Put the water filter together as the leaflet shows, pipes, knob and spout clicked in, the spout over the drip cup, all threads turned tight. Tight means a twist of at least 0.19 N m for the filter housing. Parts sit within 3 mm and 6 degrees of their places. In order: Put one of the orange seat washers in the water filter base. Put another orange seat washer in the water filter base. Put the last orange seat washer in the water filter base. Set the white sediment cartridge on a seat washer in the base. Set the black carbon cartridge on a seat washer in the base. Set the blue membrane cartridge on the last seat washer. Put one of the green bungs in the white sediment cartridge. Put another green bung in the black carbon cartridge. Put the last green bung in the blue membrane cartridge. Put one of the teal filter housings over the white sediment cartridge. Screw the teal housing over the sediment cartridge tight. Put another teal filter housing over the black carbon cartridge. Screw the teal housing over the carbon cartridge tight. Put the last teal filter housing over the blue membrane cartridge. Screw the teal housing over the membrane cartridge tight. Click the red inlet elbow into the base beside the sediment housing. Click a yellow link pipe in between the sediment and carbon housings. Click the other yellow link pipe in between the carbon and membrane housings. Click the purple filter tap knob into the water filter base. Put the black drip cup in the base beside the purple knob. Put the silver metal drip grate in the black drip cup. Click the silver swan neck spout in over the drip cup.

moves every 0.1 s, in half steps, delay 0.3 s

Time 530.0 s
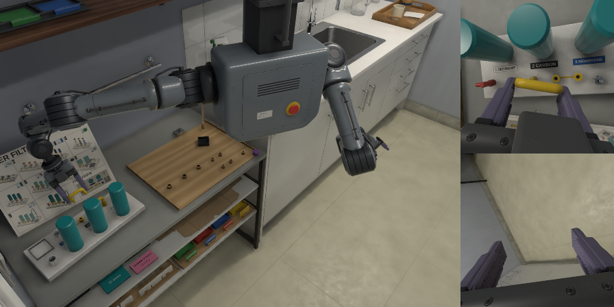C541 R665765551568570520435571474094e601691463 L356742471538591484422523442062e384638455

L489572487480486506500
L496558496488490503500e503550558
L498532498494494502500e502526530
hold
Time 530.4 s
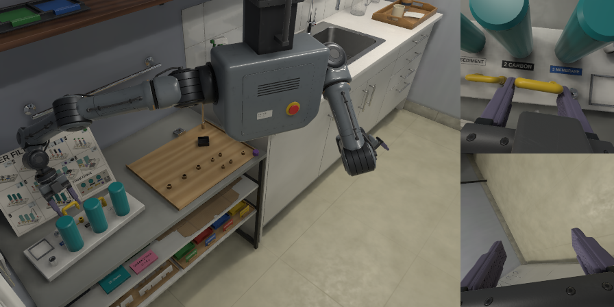C541 R665765550568570520435571474094e601691463 L350755464539588471433506426062e381651470

hold
hold
L500508500
L498514500
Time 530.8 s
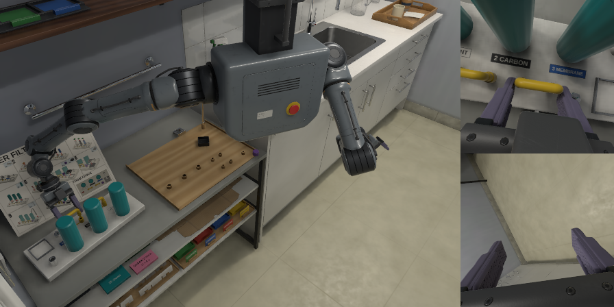C541 R665765551569570521435571475094e601691463 L349763463539587468437500423062e382658477

L498514500498502498500
L500512500e503510518
L500508500500500500500
hold
